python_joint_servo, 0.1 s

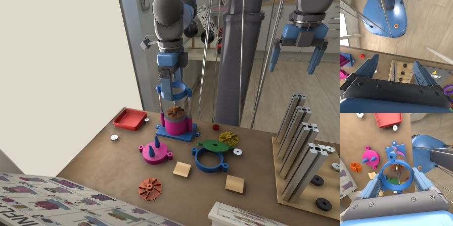R joints -10 -10 115 0 -104 -80, 369 -167 185, 2 0 -100, -100 0 -2, 84. L joints -19 -35 137 0 -102 19, 213 171 213, 0 0 -100, 0 100 0, 94. Torso joints 822. Base. Camera 830 22 462, -73 -33 -60, -36 93 -8
right.servo_j([-0.173, -0.179, 2.009, -0.006, -1.810, -1.397])
right.gripper.move(0.084)
left.servo_j([-0.326, -0.614, 2.389, 0.000, -1.775, 0.326])
left.gripper.move(0.094)
torso.move(0.822)
base.move(0.000, 0.000, 0.000)

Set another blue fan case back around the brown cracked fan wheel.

right.servo_j([-0.182, -0.201, 2.024, -0.022, -1.772, -1.391])
right.gripper.move(0.079)
